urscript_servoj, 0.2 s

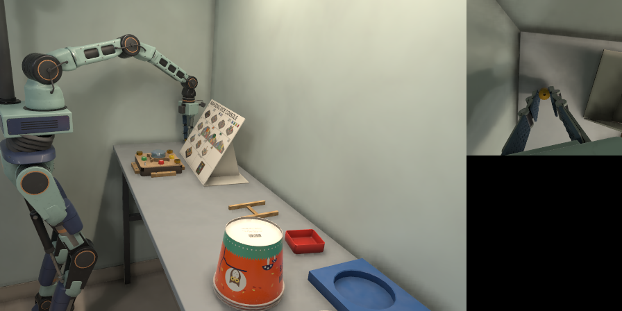R joints -12 70 -13 52 15 58 -9, 691 77 46, 0 0 -100, 16 -99 0, 24. Torso joints 416. Base. Camera -204 -1501 543, 58 76 -31, 81 -59 7
servoj([-0.2153, 1.2268, -0.2327, 0.9152, 0.2602, 1.0197, -0.1608])
rq_move(210)
set_torso([0.416])
set_base([0.000, 0.000, 0.0000])

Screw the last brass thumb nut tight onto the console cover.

servoj([-0.1669, 1.0603, -0.1685, 1.1760, 0.1894, 0.9168, -0.4957])
rq_move(221)
